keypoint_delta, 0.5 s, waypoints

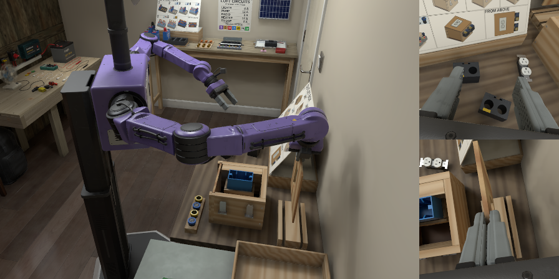R 306 627 888, 9 87 49, 98 0 -19, 5. L 103 686 1389, 64 59 -50, -61 0 -79, 62. Base. Camera 934, 1 54 84, 100 -1 0

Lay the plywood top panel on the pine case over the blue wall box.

R407435546505499499494499502 L551519432431440453446439374 B500500500
